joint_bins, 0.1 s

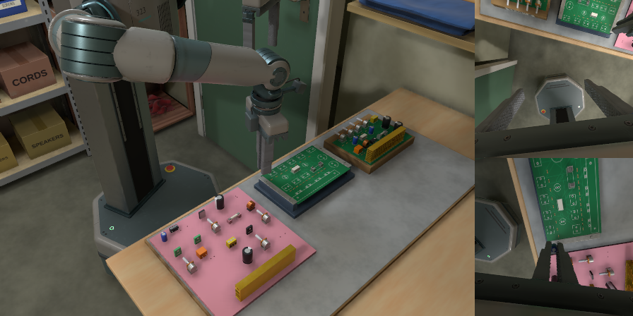R joints 115 39 -124 105 -75 70 9, 592 -236 91, -1 -1 -100, 75 -66 0, 11. L joints 109 17 -82 109 -68 96 -85, 472 -2 264, 0 0 -100, 0 -100 0, 128. Torso joints 597. Base. Camera 909 -940 753, -37 67 -64, 88 47 -2

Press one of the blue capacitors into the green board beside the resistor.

128 118 126 117 136 125 165 1 128 128 128 128 128 128 128 255 128 128 128 128
